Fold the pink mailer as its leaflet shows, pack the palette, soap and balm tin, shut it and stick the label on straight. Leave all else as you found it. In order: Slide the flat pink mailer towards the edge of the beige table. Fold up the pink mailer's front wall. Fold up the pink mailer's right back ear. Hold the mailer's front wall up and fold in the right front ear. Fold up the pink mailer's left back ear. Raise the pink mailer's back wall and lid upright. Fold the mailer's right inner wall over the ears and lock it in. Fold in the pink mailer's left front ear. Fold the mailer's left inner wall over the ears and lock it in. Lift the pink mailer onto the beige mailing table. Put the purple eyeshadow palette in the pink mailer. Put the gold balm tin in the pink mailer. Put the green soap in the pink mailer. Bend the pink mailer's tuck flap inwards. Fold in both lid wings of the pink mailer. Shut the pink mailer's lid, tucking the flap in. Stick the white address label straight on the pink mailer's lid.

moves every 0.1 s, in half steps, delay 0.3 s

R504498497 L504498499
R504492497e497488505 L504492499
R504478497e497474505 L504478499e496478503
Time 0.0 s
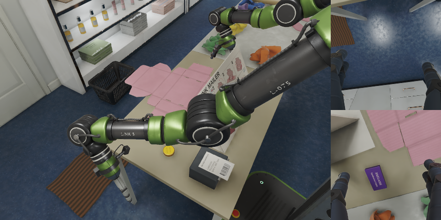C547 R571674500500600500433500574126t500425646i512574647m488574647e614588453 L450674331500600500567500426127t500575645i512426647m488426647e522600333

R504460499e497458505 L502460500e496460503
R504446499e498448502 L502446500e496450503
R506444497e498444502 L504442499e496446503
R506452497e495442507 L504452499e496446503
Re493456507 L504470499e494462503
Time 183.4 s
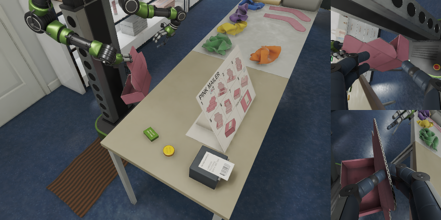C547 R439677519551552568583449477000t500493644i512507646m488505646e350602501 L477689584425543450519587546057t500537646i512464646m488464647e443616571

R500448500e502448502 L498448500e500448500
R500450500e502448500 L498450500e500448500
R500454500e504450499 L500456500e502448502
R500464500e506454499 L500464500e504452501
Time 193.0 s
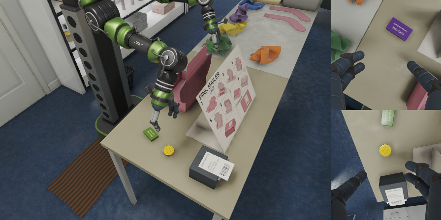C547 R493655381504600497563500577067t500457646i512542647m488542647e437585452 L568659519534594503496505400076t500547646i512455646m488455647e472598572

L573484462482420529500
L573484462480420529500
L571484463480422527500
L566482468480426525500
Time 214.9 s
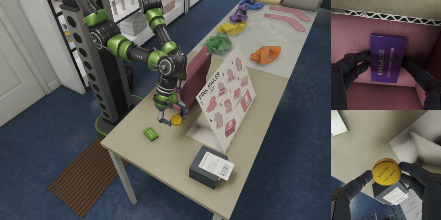C547 R503666392531595497585474545044t500470645i512530647m488530647e434606457 L519700476509599494552500585064t500541646i512461647m488460647e475606536

hold
hold
L501498504
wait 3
R490504526505526493500 L498472502
R481512549510554486500 L498446502
R475520571515574481500 L498426502
R471520577517580479500 L499420504
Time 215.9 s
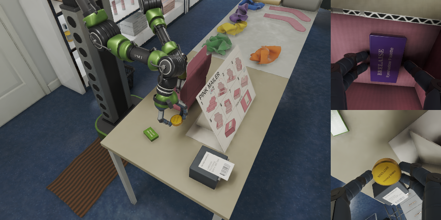C547 R503667393531595497586473542044t500470645i512530647m488530647e433606457 L519699476509599494552500585064t500541646i512461647m488460647e475606537

R472520579519580481500 L499420504
R474520579519580481500 L503422508
R474520579519580481500 L514434528
R474518581520582483500 L530448552500502500500
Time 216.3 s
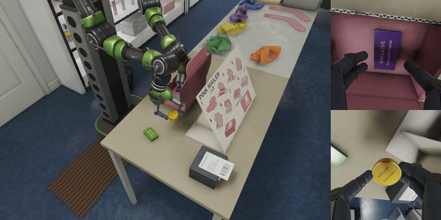C547 R499670403538592490592462505044t500470645i512530647m488530647e428610462 L519688476509599494552501585064t500541646i512461647m488460647e473609541

R474514583520582487500 L547460580
R477510585521582491500 L557468596
R483506588524580496500 L565472605500500500500
R492502592526580500500 L567476605
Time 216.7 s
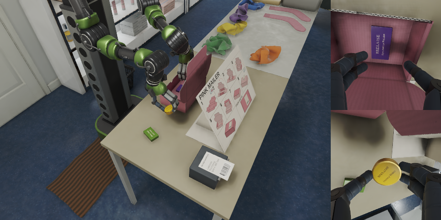C547 R495673416541589481579455458044t500470645i512530647m488530647e418614471 L522677481509599494553501585064t500541646i512461647m488460647e472611547

R503500595529580504500 L563482595
R511500597531578507500 L553486581
R516502601532578511500 L534492551502498498500
R520504602535576515500
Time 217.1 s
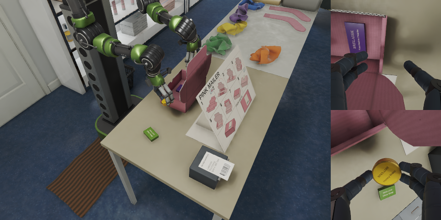C547 R493674431533591476549462421044t500470645i512530647m488530647e411616477 L533673498508599493553501585064t500541646i512461647m488460647e471614558

R522508602535576517500 L503498508
R525512599535576517500
R527516593533574519500
R527518583531568519500
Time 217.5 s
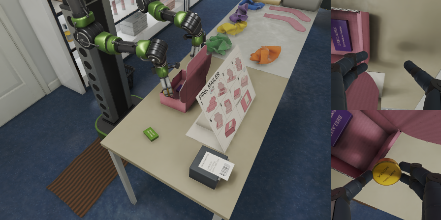C547 R495675448516597482509480402044t500470645i512530647m488530647e410617480 L538671507509599494552501585064t500541646i512461647m488460647e471615563

R519512556523546515500
R509506531
R500500510504508501500
R498498502
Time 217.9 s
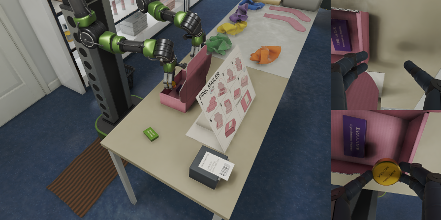C547 R500678464500600497469497405044t500470645i512530647m488530647e413616480 L538671507509599494552500585064t500541646i512461647m488460647e471615563

hold
hold
hold
R500500500
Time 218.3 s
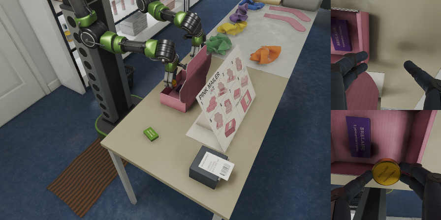C547 R500678466498600500463500407044t500470645i512530647m488530647e414616480 L538671507509599494552500585064t500541646i512461647m488460647e471615563

R500500498 L500498500
hold
hold
hold
R503536504 L498500500
